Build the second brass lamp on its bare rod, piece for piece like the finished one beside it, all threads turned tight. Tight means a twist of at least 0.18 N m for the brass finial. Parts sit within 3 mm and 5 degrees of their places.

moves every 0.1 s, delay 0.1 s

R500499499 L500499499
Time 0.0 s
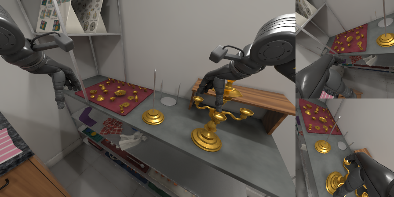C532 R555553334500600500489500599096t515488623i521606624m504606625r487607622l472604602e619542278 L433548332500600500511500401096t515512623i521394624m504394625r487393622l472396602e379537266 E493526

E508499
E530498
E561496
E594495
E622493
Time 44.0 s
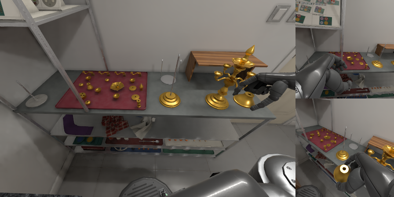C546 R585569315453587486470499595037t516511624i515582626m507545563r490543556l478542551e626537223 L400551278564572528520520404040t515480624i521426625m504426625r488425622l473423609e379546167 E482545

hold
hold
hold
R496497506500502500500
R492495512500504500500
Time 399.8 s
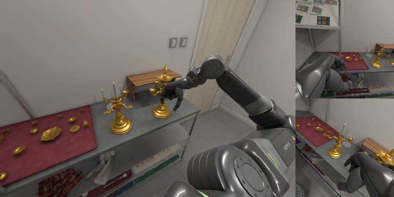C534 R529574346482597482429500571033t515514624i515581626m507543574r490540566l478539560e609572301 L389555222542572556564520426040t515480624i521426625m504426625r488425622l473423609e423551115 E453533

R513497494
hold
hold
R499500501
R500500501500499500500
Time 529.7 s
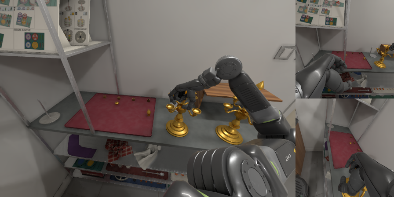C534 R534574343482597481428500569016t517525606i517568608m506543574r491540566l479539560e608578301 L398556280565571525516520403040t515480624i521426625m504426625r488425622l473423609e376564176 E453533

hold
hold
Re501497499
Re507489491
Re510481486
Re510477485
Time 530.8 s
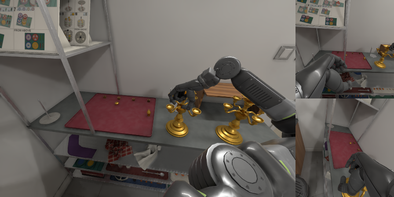C534 R534574343482597481428500569016t517525606i517568608m506543574r491540566l479539560e614559290 L398556280565571525516520403040t515480624i521426625m504426625r488425622l473423609e376564176 E453533

Re503470484
Re501470485
Re499470486
Re498470486
Re496468486
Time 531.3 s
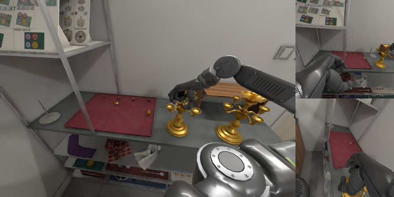C534 R534574343483597481428500569016t517525606i517568608m506543574r491540566l479539560e614543282 L398556280565571525516520403040t515480624i521426625m504426625r488425622l473423609e376563176 E453533

Re494468488
Re495479492
hold
hold
hold
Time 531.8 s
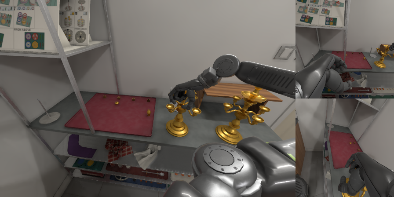C534 R534574343482597482428500569016t517525606i517568608m506543574r491540566l479539560e612534279 L398556280565571525516520403040t515480624i521426625m504426625r488425622l473423609e376564176 E453533

B500500502
B500500509
B500500521
B501500535
B501500547
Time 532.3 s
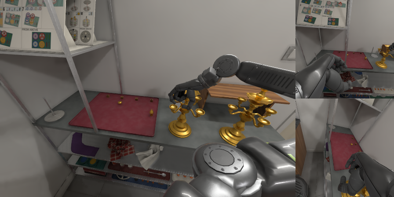C534 R534574343482597482428500569016t517525606i517568608m506543574r491540566l479539560e612534279 L398556280565571525516520403040t515480624i521426625m504426625r488425622l473423609e376564176 E453533

B501500557
B502500564
B502500570
B502500573
B502500576
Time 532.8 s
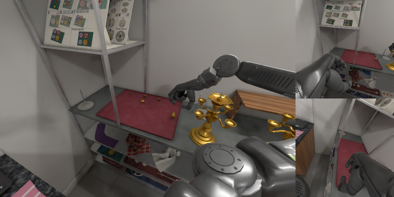C534 R534574343482597481428500569016t517525606i517568608m506543574r491540566l479539560e612534279 L398556280565571525516520403040t515480624i521426625m504426625r488425622l473423609e376563176 E453533

B501500576
B501500572
B502500567
B502500560
B501500550
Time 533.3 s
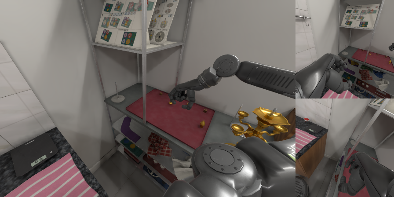C534 R534574343482597481428500569016t517525606i517568608m506543574r491540566l479539560e612534279 L398556280565571525516520403040t515480624i521426625m504426625r488425622l473423609e376564176 E453533

B500500539
B500500528
B500500515
hold
hold
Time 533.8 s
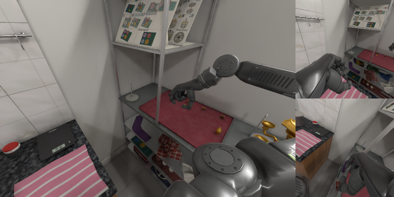C534 R534574343482597481428500569016t517525606i517568608m506543574r491540566l479539560e612534279 L398556280565571525516520403040t515480624i521426625m504426625r488425622l473423609e376564176 E453533

hold
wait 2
Rt500498504i499504506
Rt501488514i498515515
Rt502478518i498528516
Rt500471512i499531508
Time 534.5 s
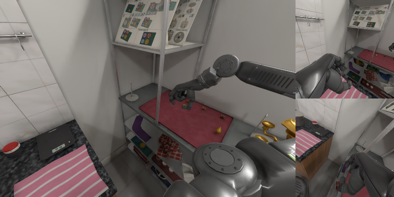C534 R534574343482597481428500569028t518518616i515579620m506543574r491540566l479539560e612534279 L398556280565571525516520403040t515480624i521426625m504426625r488425622l473423609e376563176 E453533

Rt499474503
Rt497485499
hold
Rt498498499i501501500
R500499501t499506501i500497501
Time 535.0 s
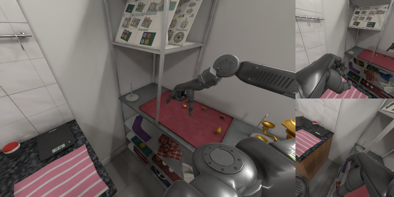C534 R534574343482597481428500569071t516489623i515605624m506543574r491540566l479539560e612534279 L398556280565571525516520403040t515480624i521426625m504426625r488425622l473423609e376563176 E453533

R503500505500501500500t499512501i500492501
R508501512500503500500t500515501i500489501
R515501522500507499500t500513500i500488500
R523502531500509499500t500512500i500488500
R528503537500511499500t500513500i500487500
